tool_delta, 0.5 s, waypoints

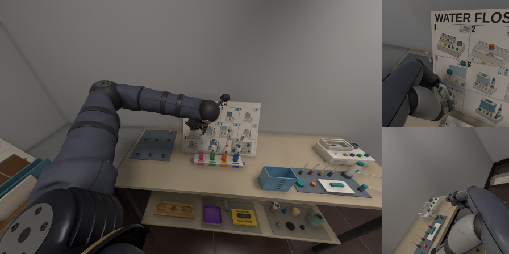R 550 276 -127, -13 21 97, 99 -3 14, 96, tips 15 -12 123, 21 106 124, 4 106 125, -13 107 122, -28 104 102. L 57 372 494, 29 93 24, 62 1 -78, 0, tips 15 -35 125, 16 -55 126, 7 -44 63, -10 -42 57, -22 -41 51. Base. Head 36 36. Camera 566, 0 59 81, 100 0 0

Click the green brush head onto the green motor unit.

R500500500 L511564519498500501501t501490497i501510497m500500500r500500500l501501501 B500500500 E500500
